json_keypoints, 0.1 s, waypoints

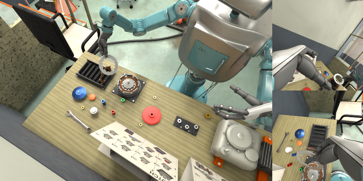R 509 -465 241, 49 62 -61, 2 -71 -71, 0, tips 15 42 124, 24 52 125, 6 52 125. L 482 153 464, -8 -96 -26, -99 10 -7, 96, tips 15 12 123, 21 -106 124, 4 -106 125. Base. Camera 855 53 977, -34 -28 -90, -63 78 -1
{"right": {"points": [450.1, -539.9, 314.0, 508.8, -458.0, 248.1, 509.2, -472.1, 234.0], "thumb": [14.9, 41.5, 123.6], "index": [23.7, 52.1, 125.3], "middle": [5.7, 52.3, 124.6]}, "left": {"points": [490.9, 268.4, 494.6, 424.0, 158.6, 459.5, 539.1, 147.0, 467.9], "thumb": [15.1, 11.9, 123.1], "index": [21.2, -105.6, 124.3], "middle": [4.1, -106.1, 125.3]}, "base": [0.0, 0.0, 0.000]}

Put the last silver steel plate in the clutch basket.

{"right": {"points": [440.5, -521.4, 277.9, 499.0, -430.5, 224.8, 498.7, -442.1, 208.5], "thumb": [21.2, 78.2, 100.8], "index": [18.1, 31.2, 114.4], "middle": [4.7, 34.3, 113.5]}, "left": {"points": [490.7, 268.4, 494.7, 423.9, 158.6, 459.5, 539.0, 147.0, 467.9]}, "base": [0.0, 0.2, 0.000]}
